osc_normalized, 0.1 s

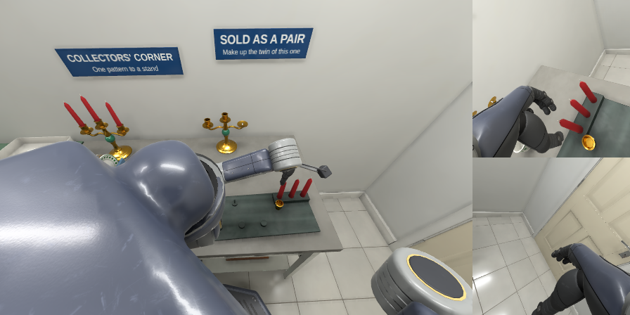R 399 -339 192, 0 0 -100, 100 0 0, 96, tips 15 -12 123, 21 106 124, 4 106 125, -13 107 122, -28 104 102. L 442 278 166, 0 0 -100, -87 -49 0, 40, tips 15 -19 125, 23 -74 125, 6 -74 125, -10 -40 66, -21 -39 59. Base. Head 55 46. Camera 80 66 664, 39 57 -72, 82 -57 0

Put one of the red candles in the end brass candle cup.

[0.000, 0.000, 0.000, 0.000, 0.000, 0.000, -1.00, 0.000, 0.000, 0.000, 0.000, 0.000, 0.000, 0.000, 0.000, 0.000, 0.000, 0.000, 0.000, 0.000, 0.000, 0.000, -0.001, -0.005, 0.000, 0.000, 0.000, 0.000, 0.17, 0.000, 0.000, 0.000, 0.000, 0.000, 0.000, 0.000, 0.000, 0.000, 0.000, 0.000, 0.000, 0.000, 0.000, 0.000, 0.000, 0.000, 0.000, 0.000, 0.000]
